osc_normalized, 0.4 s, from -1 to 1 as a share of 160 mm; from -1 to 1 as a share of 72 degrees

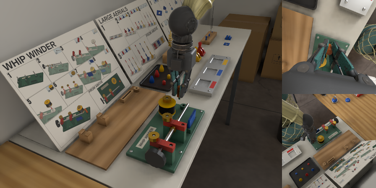R 743 -40 87, 1 0 -100, -100 7 -1, 13. Camera 557 653 537, 36 -75 -55, -91 -40 -5

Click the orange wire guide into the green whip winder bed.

[-0.081, 0.018, -0.064, 0.001, 0.000, -0.003, 1.00]
